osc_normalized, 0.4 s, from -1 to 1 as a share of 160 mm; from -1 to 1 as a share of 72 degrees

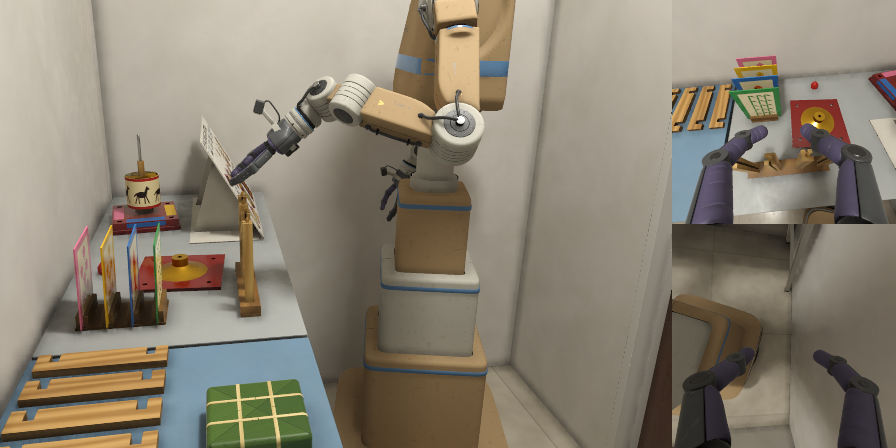R 112 -332 739, 40 -1 -92, 25 -96 12, 69, tips 0 -43 146, 0 42 147. L 430 417 1038, 75 16 -64, 21 -98 0, 37, tips 0 27 146, 0 -27 146. Base. Camera 155 1572 1341, 6 -94 -32, -100 -7 2

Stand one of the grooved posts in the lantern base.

[0.005, -0.005, -0.003, 0.000, 0.000, 0.000, -0.10, 0.000, 0.000, 0.000, 0.000, 0.000, 0.000, 0.007, -0.007, 0.000, 0.000, 0.000, 0.000, 0.40, 0.000, 0.000, 0.000, 0.000, 0.000, 0.000, -0.144, -0.075, 0.048]
